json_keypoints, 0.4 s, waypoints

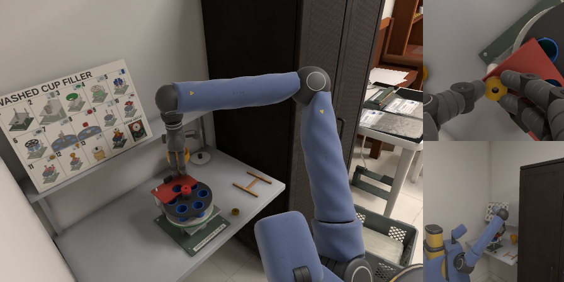R 658 -63 175, 0 3 -100, -81 59 2, 16, tips 0 -20 176, 15 17 178, -15 18 178. Base. Camera -143 290 838, 71 -45 -54, -58 -81 -10
{"arm": {"points": [658.7, -66.1, 295.4, 672.5, -73.6, 175.1, 643.7, -52.6, 175.7], "thumb": [0.0, -20.4, 176.3], "index": [15.2, 17.2, 177.5], "middle": [-15.2, 18.2, 177.5]}, "base": [0.0, 0.0, 0.000]}

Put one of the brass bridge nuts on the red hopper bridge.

{"arm": {"points": [654.1, -64.3, 295.1, 658.1, -72.6, 175.0, 654.2, -51.9, 175.3], "thumb": [0.0, -2.6, 169.1], "index": [15.2, 3.9, 172.6], "middle": [-15.2, 2.9, 171.2]}, "base": [0.1, 0.0, 0.000]}
